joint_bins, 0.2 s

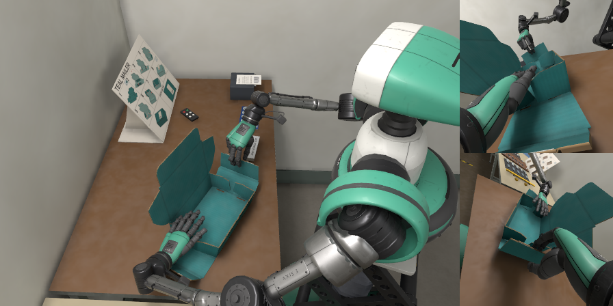R joints 22 43 -24 108 77 -72 -45, 430 -143 112, 3 10 -99, 27 96 10, 27, tips 15 25 124, 24 66 125, 7 67 126, -10 41 60, -22 39 54. L joints 46 36 -59 48 132 -79 -102, 465 173 9, -15 -50 -85, -6 86 -50, 27, tips 55 -104 75, 26 -139 102, 4 -153 102, -17 -144 97, -40 -122 85. Torso joints 317. Base. Camera 107 677 1028, 29 -65 -71, -92 -39 -2

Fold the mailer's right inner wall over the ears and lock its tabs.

124 134 139 133 140 128 125 126 128 126 128 128 130 128 128 131 128 128 128 129 128 129 129 128 128 128 129 128 128 128 75 128 128 128 128 128 128 128 128 128 128 128 128 128 127 129 128 128 128 128
